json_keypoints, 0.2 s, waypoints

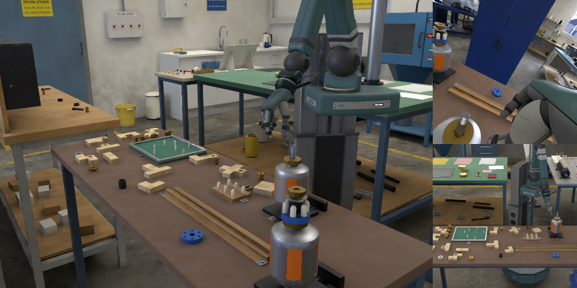R 378 -306 239, 25 9 -96, 39 -92 2, 18, tips 15 24 124, 16 70 125, 6 44 74. Base. Camera 1526 -570 569, -95 7 -29, 8 100 -2
{"arm": {"points": [347.4, -317.3, 354.4, 370.3, -289.0, 238.5, 385.2, -323.8, 239.2], "thumb": [15.1, 23.6, 124.4], "index": [15.5, 69.6, 125.4], "middle": [6.2, 43.6, 74.2]}, "base": [0.0, 0.0, 0.000]}

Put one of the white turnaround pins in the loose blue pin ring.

{"arm": {"points": [322.8, -339.3, 326.6, 332.7, -321.5, 207.1, 348.3, -352.3, 208.8], "thumb": [15.1, 25.2, 124.4], "index": [15.5, 66.4, 125.4], "middle": [6.2, 43.7, 74.0]}, "base": [0.1, 0.0, 0.000]}
